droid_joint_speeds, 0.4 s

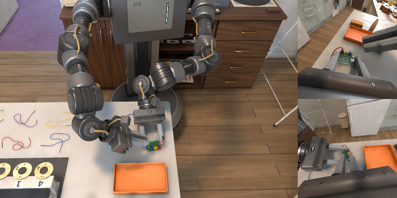R joints 96 16 -108 32 -56 66 -143, 714 -149 69, -1 80 -60, 100 1 0, 13. L joints 72 -10 -71 68 -49 -75 -62, 694 -112 15, 84 -3 -54, -3 -100 0, 49. Torso joints 528. Camera 1171 -242 773, -66 16 -73, 21 98 2

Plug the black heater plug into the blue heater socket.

[-0.08, -0.09, 0.03, -0.05, 0.07, -0.06, 0.04, 0.88, 0.00, 0.01, -0.07, -0.03, 0.06, 0.07, 0.00, 0.64, -0.002]
